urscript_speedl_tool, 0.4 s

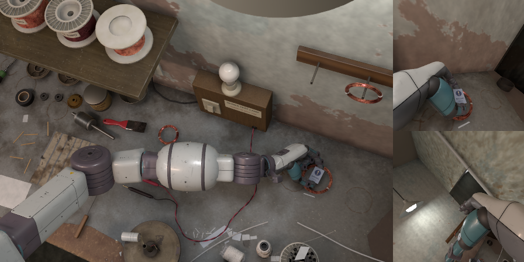R -58 625 -252, -10 17 98, 97 -21 14, 119, tips 21 -14 152, 30 130 154, 6 130 155. L 173 1377 382, 61 71 -35, -50 1 -87, 25, tips 22 -26 153, 22 -88 154, 9 -56 78. Camera 1417, -13 92 37, 99 14 0

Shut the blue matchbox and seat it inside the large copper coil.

speedl(in_tool([0.000, 0.000, 0.001, 0.00, 0.00, 0.00]), a=5) # right
rq_move(0) # right
set_thumb([0.000, 0.000, 0.000]) # right
set_index([0.000, 0.000, 0.000]) # right
set_middle([0.000, 0.000, 0.000]) # right
speedl(in_tool([-0.003, 0.000, 0.005, 0.00, 0.00, 0.00]), a=5) # left
rq_move(232) # left
set_thumb([0.000, 0.000, 0.000]) # left
set_index([0.000, 0.000, 0.000]) # left
set_middle([0.000, 0.000, 0.000]) # left
